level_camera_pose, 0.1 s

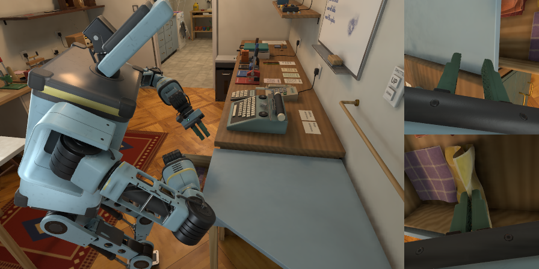R -117 758 767, 6 93 36, -15 37 -92, 4. L -11 601 912, 57 74 -35, -63 67 38, 30. Base. Camera 1459, -2 55 84, 100 4 0
R471689442506593536485537408004 L497650478557574465437567538030 B500500500

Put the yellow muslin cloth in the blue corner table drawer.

R470692440505594533484534407000
